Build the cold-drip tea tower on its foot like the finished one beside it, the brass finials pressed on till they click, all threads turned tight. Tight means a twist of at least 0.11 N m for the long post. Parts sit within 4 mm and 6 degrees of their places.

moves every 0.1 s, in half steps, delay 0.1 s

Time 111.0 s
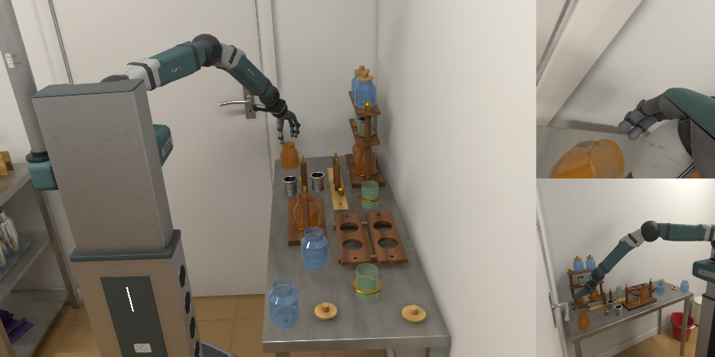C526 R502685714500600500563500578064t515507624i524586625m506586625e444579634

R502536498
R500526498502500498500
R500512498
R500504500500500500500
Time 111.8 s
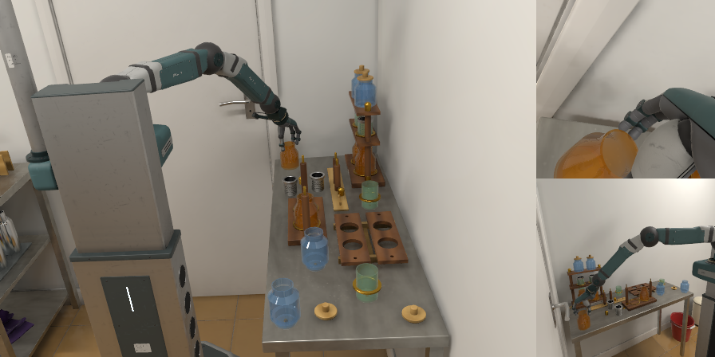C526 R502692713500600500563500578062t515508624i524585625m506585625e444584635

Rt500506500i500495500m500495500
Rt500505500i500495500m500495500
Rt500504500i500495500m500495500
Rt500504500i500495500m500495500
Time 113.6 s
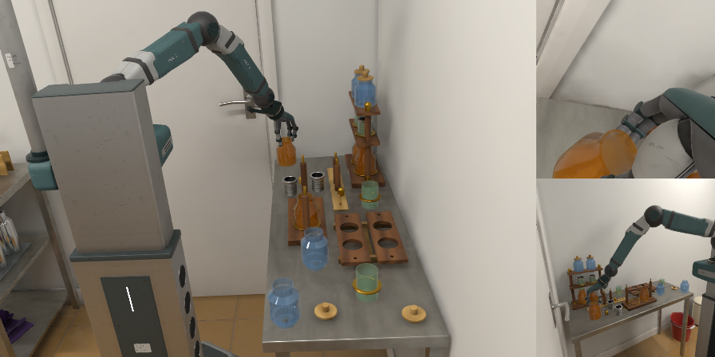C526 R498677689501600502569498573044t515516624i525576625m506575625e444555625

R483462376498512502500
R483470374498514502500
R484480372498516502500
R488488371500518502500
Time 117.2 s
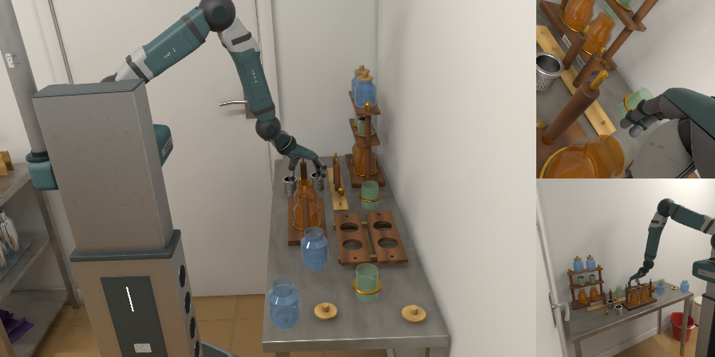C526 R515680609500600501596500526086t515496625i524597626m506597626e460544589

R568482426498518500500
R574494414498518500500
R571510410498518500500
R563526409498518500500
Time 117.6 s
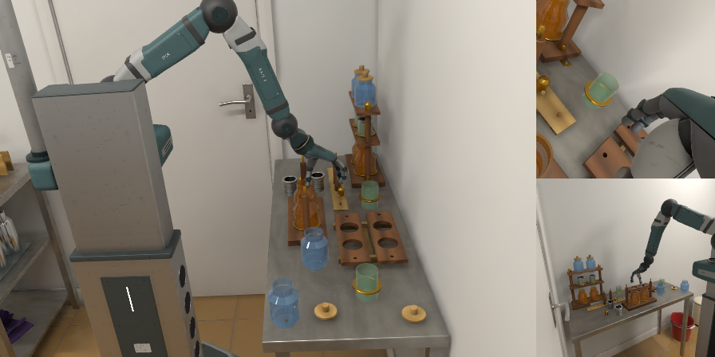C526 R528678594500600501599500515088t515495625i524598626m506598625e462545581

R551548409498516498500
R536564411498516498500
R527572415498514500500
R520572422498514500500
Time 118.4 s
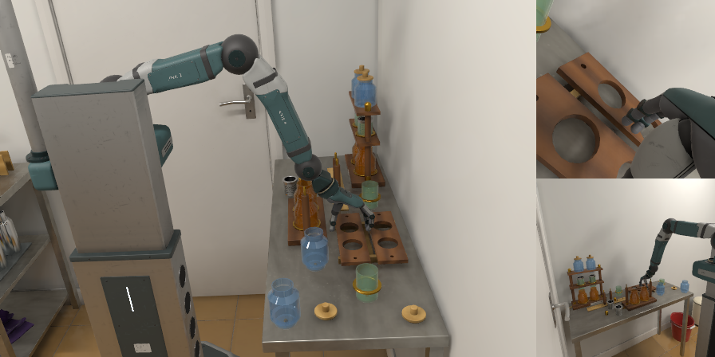C526 R541701564500600499600500496088t515495625i524598626m506598625e473569564

R498500498500500500500
hold
R500502500
R500516500
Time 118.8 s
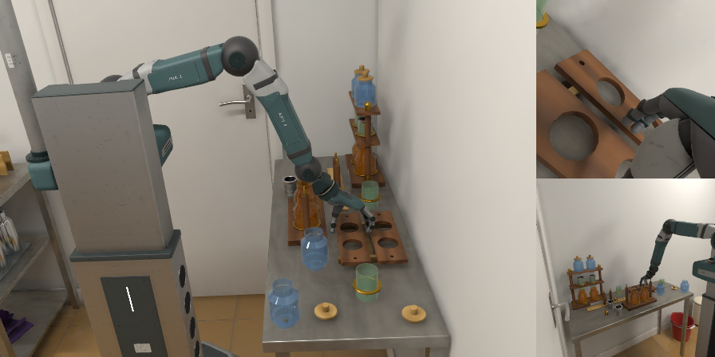C526 R541702564500600499600500496088t515495625i524598626m506598625e473570564

R500530500
R500530500
R500522500
hold
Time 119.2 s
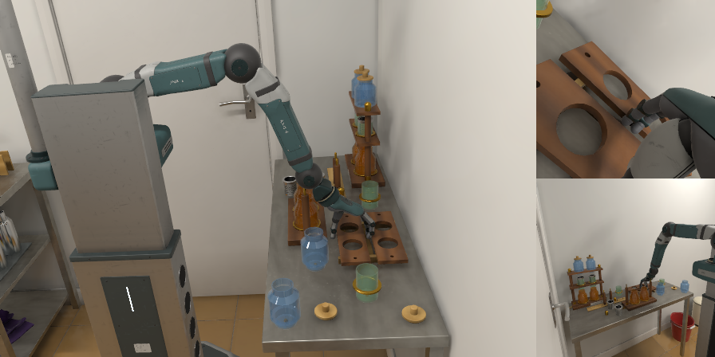C526 R541707564500600499600500496088t515495625i524598626m506598625e475575564

R500502500
R500500500
hold
Rt500504500i500496500m500495500
hold
Rt500504500i500496500m500495500
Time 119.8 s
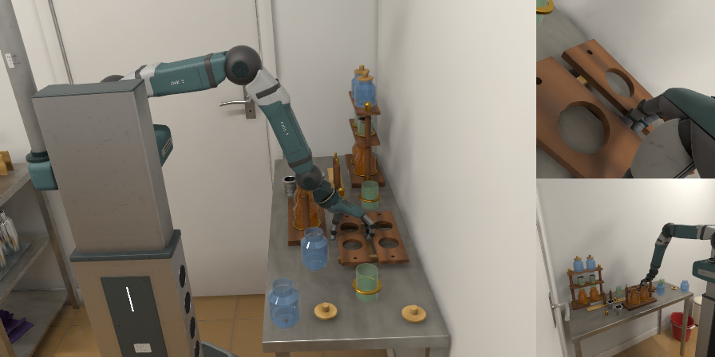C526 R541708564500600499600500496083t515497625i524595626m506596625e475575564

Rt500503500i500496500m500495500
Rt500504500m500495500
Rt500499500i500500499m500501500
Rt500507501i500498500m500497500
Rt500516501i500494501m500493500
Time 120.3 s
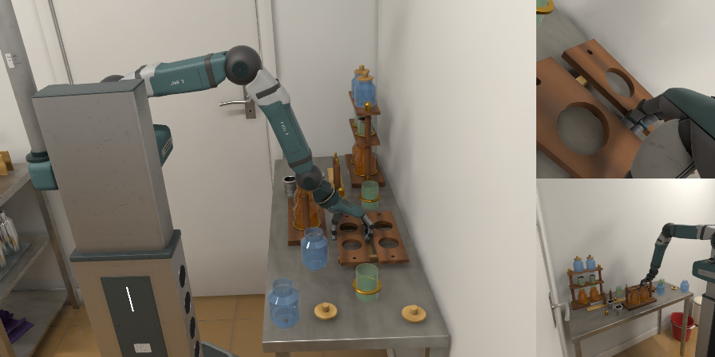C526 R541708564500600499600500496078t515499625i524592625m506592625e475575564

R500496500t501523500i499490501m500489499
R500472500
R500444500i499490501m500488499
R498430500
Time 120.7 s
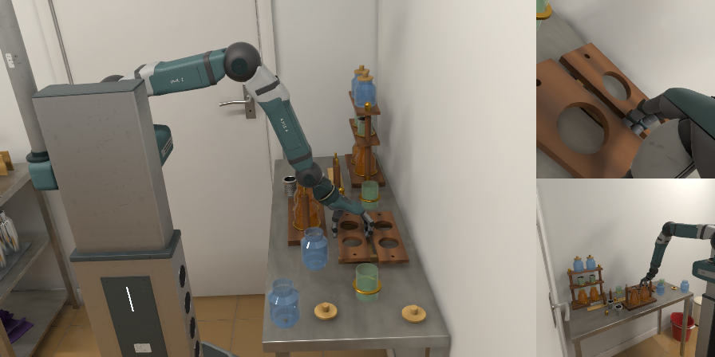C526 R541704564500600499600500496075t516502625i524592626m506592625e474573564

R498432500t500520500
R500458500
hold
hold
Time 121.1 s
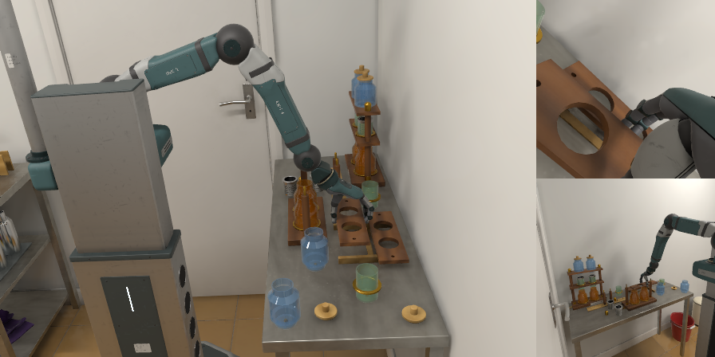C526 R541693564500600499600500496075t515502625i524592626m506591625e471562564

B501500500
R500498500 B509500501
B524500503
B539500505
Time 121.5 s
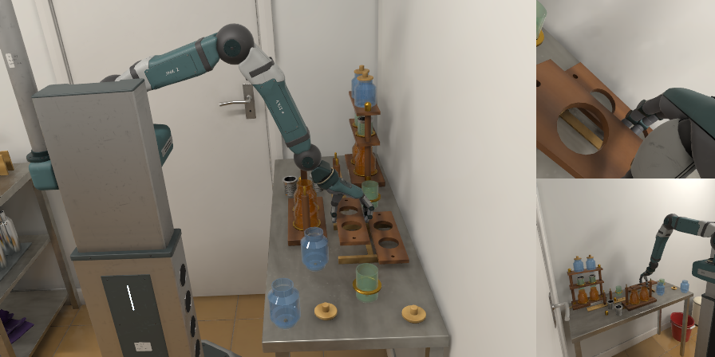C526 R541693566500600500600500496075t515502625i524592626m506591625e471562565

B548500507
B550500507
B544500506
B532500504
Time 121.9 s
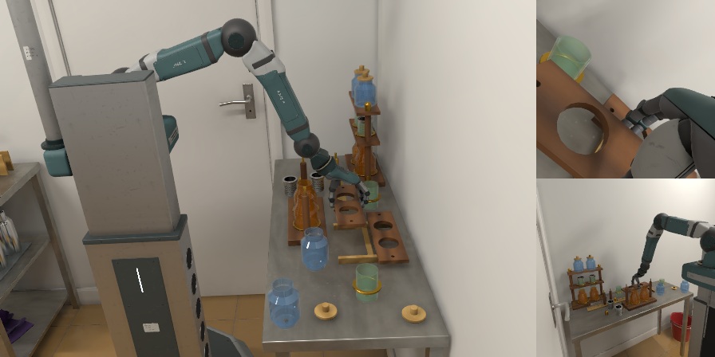C526 R542693592500600499600500498075t515502625i524592626m506591625e472562590

B516500503
hold
hold
hold
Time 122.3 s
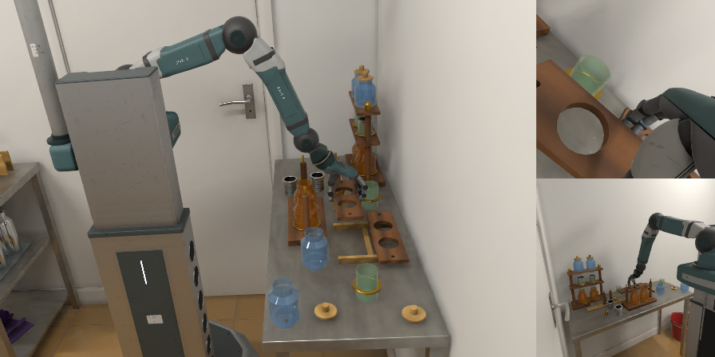C526 R542693596500600499600500498075t515502625i524592626m506591625e472562595

hold
hold
hold
hold
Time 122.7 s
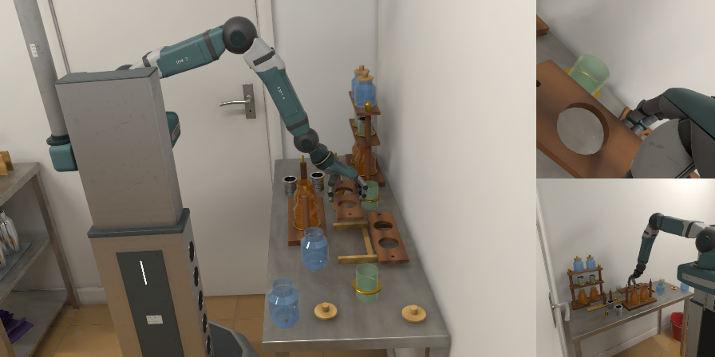C526 R542693596500600499600500498075t515502625i524592626m506591625e472562595

hold
R485468504
R469436505
R457412505502502500500
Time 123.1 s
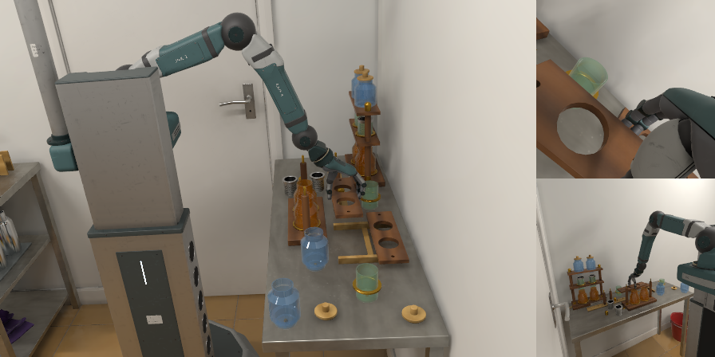C526 R539686597501600499600499498075t515502625i524592626m506591625e470555595

R450402506502502500500
R446402510502502500500
R438410511502502500500
R425436511502502500500
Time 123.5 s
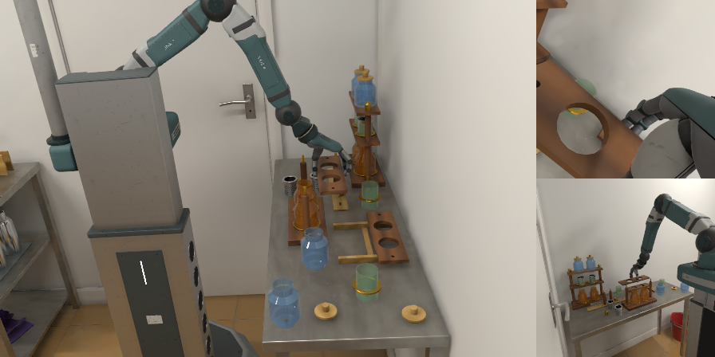C526 R529668598501600501600499497075t515502625i524592626m506591625e461540596

R418464509
R426488509502500500500
R442502509
R469506505
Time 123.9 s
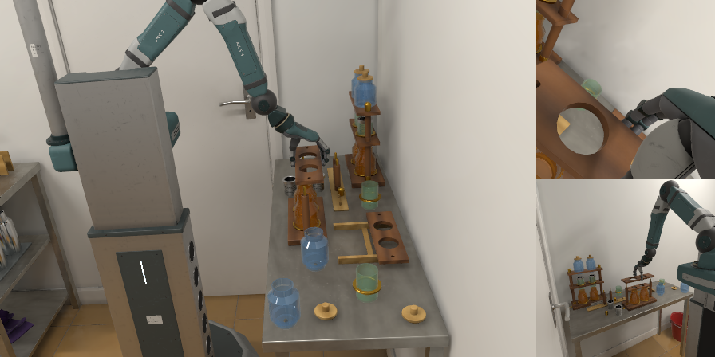C526 R513661600502600502600498496075t515502625i524592626m506591625e450528597

hold
R500500500500500502500
hold
hold
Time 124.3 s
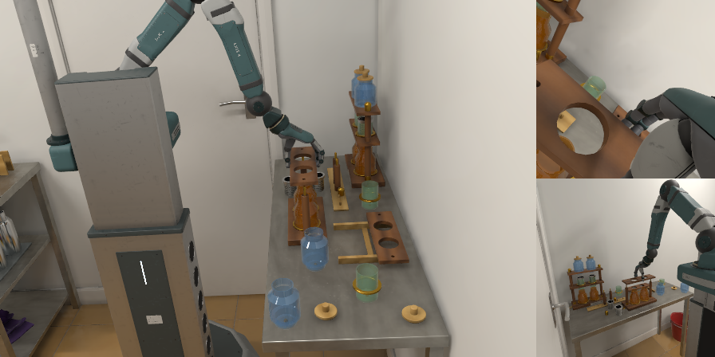C526 R511662600501600502600499496075t515502625i524592626m506591625e450527597

R500508502
R502518502
R502522500
R500522500
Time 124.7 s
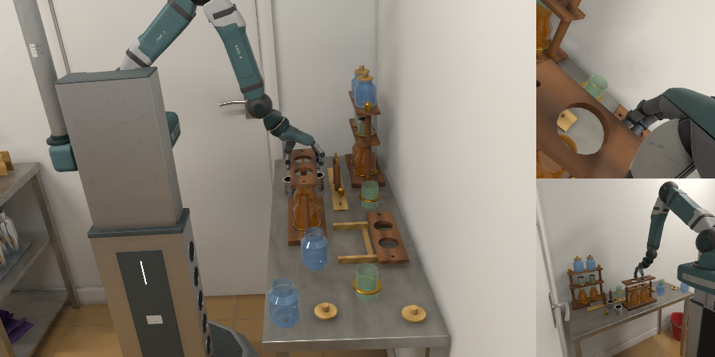C526 R511665601501600502600499496075t515502625i524592626m506591625e452530597

R498524500
R500526500
R500524500
R500518500
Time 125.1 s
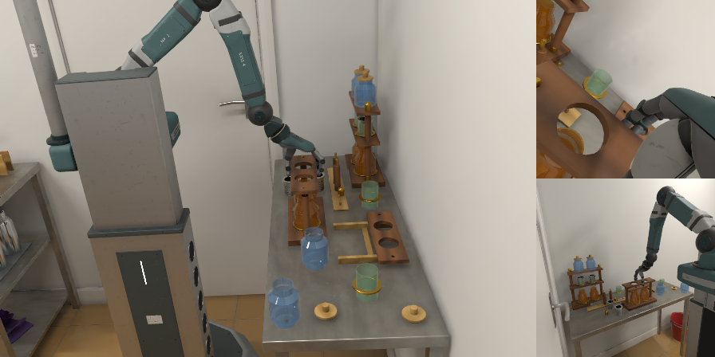C526 R511671601501600502600499496075t515502625i524592626m506591625e456534597

R498510500
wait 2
Rt500510500i500495500m500494499
R500498500t500501500i500499500m500499500
Rt500498500i500502500m500502500
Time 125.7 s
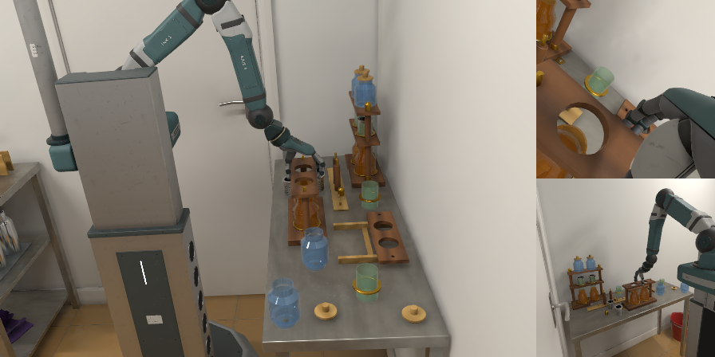C526 R511672601501600502600499496076t515501625i524592626m506592625e457535597

R500494500t500497500i500504500m500504500
R500476500
R500460502i500501500
R500470502t500499500i500501500m500503500
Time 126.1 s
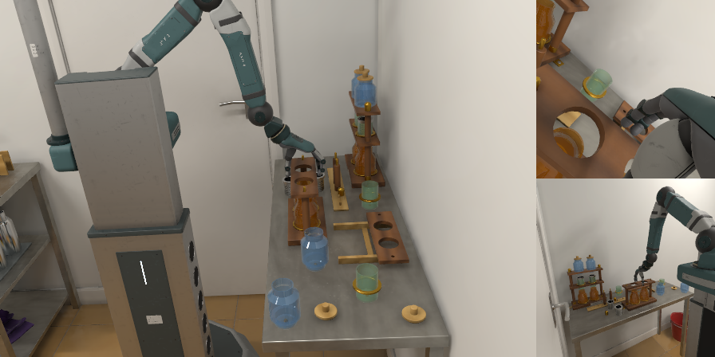C526 R511667601501600502600499496083t515498625i524595626m506595625e454531597

Rt500499500i500502500m500503500
Rt500498500
Ri500502500
R504498501t500505500i500496500m500494500
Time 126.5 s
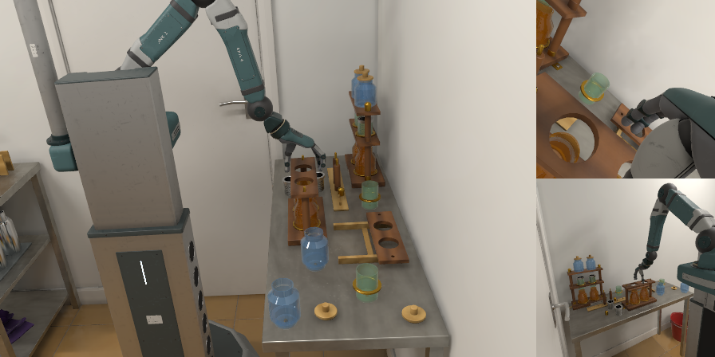C526 R511666601501600502600499496087t515496625i524598626m506598625e453530597

R531492509500498500500t500504501i500499500m500498500
R564486518500496500500t500515501i500494501m500493500
R591492526500494500500t500502499i500497499
R606502533498492500500t500499499i500493499m500495500
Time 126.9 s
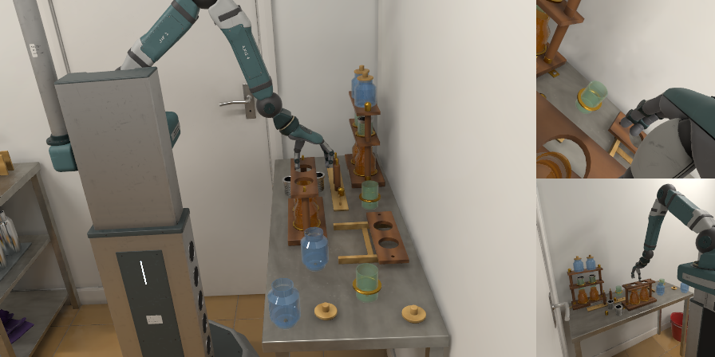C526 R523664604501600502600499499070t515506625i524592626m506591625e455533599

R608522535498490500500t500499499i500499499m500497500
R602538534498492500500t500503500i500499500
R598552535500494500500t501520499i500492500m500490499
R594560535500494500500t500501500i500498500m500499500
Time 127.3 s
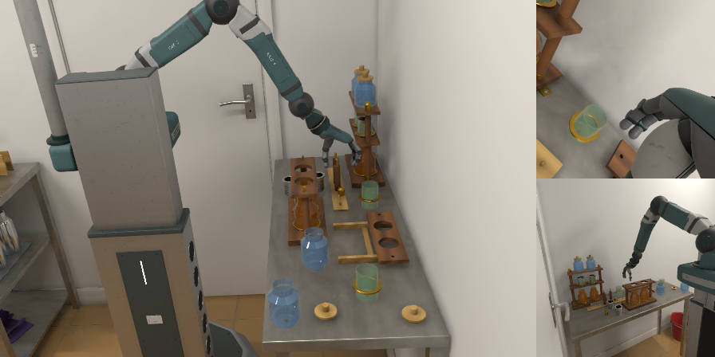C526 R543670611500600501600500505068t515506625i524589625m506588625e463543601

R590566534498494498500
R582564531498494498500
R563556524498496498500
R542544517500498498500
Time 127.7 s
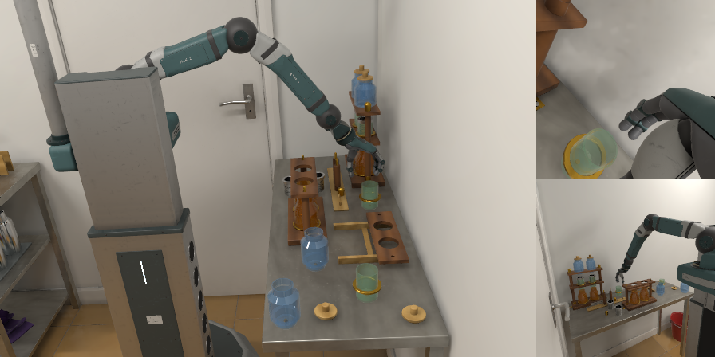C526 R563685618499600500600501510066t515506625i524588625m506587625e474568605

R521524509
hold
R500500500
hold
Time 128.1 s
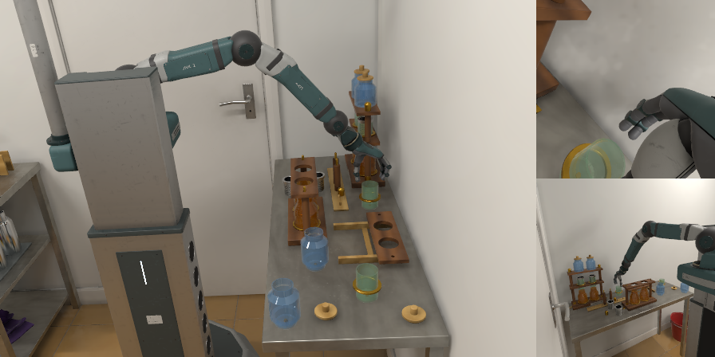C526 R565688619500600500600500510067t515506625i524588625m506587625e475573606

R500504500
R500522498498498500500
R500540498
R500540498
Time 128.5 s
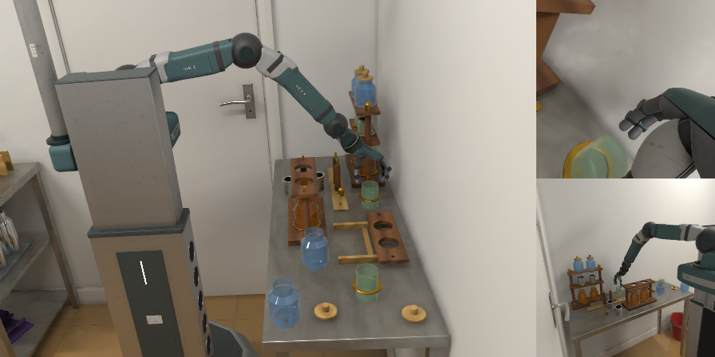C526 R566692619500600500599500511067t515506625i524588625m506587625e476577606

R500528498
R500514500
hold
R500500500
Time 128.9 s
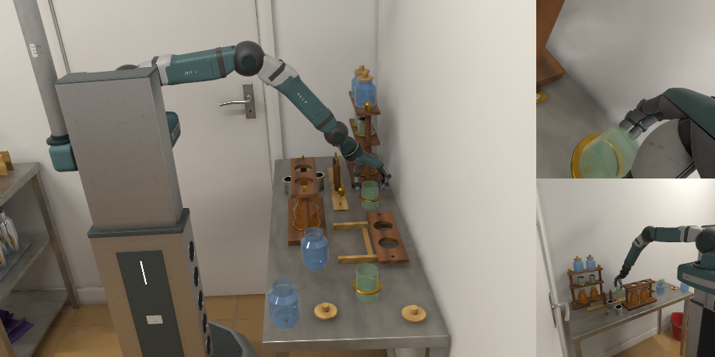C526 R566696619500600500599500511067t515506625i524588625m506587625e476580606

hold
Rt500504500i500495500m500495500
hold
Ri500495500m500495500
Rt500504500i500495500m500495500
Rt500504500i500495500m500495500
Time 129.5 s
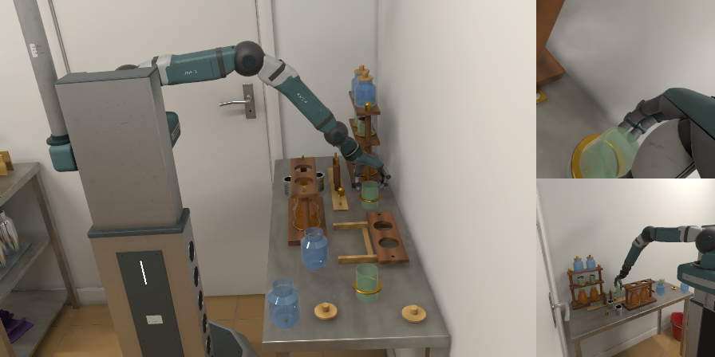C526 R566696619500600500599500511058t515509625i524582625m506582625e476580606

Rt500504500i500495500m500495500
Rt500504500i500495500m500495500
Rt500499500i500501500m500495500
Rt500503500i500499500m500499500
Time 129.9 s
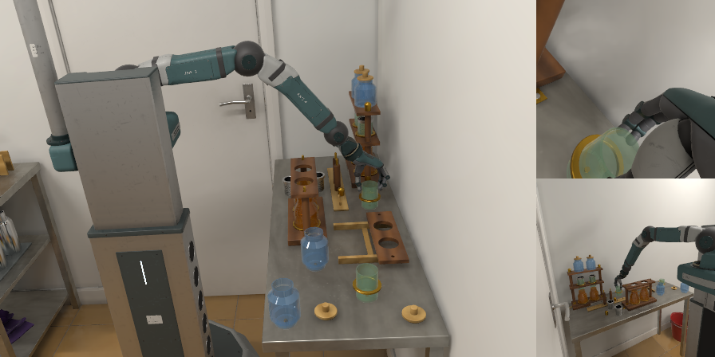C526 R566696619500600500599500511050t515512625i524578625m506577626e476580606

Rt500508499i500497500m500498499
R498496500t500513499i500495500m500497499
R494480499t500511499
R488458498t501512499i499493499m500493499
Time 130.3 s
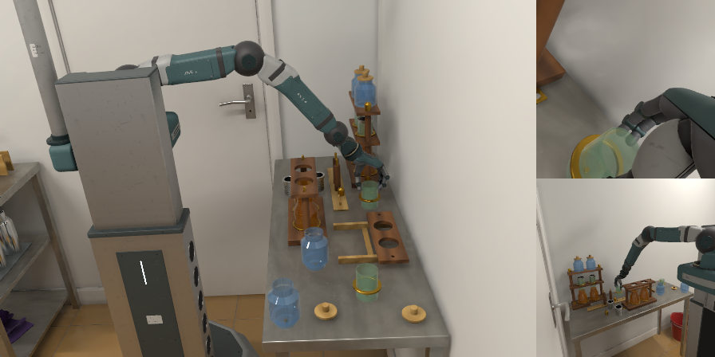C526 R565696619500600500599500511049t515514624i524578626m506577626e476578606

R466430495t501511499
R445408489m500493498
R431398487500502500500
R423398488
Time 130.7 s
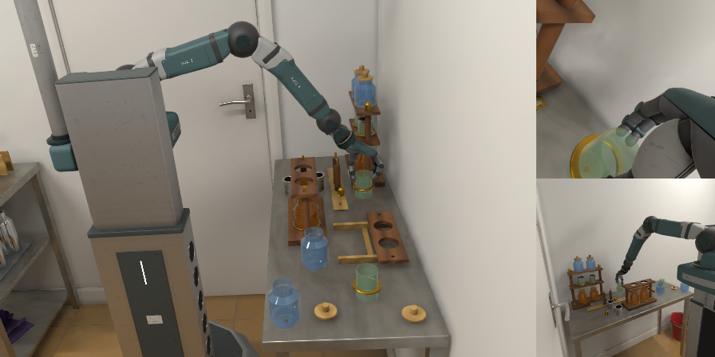C526 R557680617501600500599499510048t515513625i524577626m506576626e470557605

R421400488
R421402488
R415404487
R409414488500502502500
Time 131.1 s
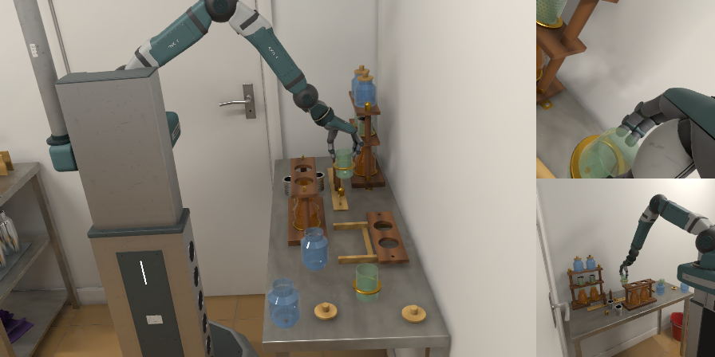C526 R542661615501600500600499510048t516513625i524577626m506576625e460539604

R398442492
R392474493500500502500
R408498496
R432512497
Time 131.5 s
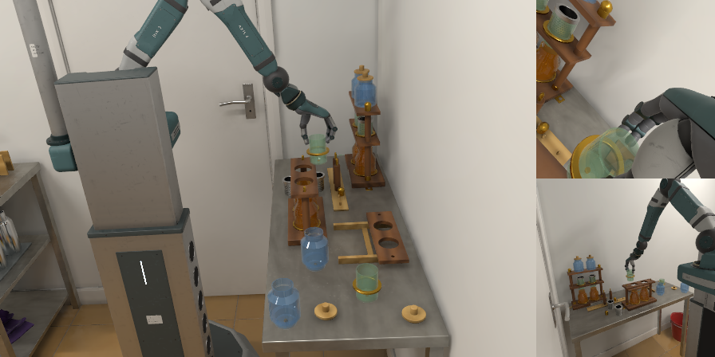C526 R521648612501600500600499509048t516513625i524577626m506576625e444522602

R464512498
R488504500
hold
hold
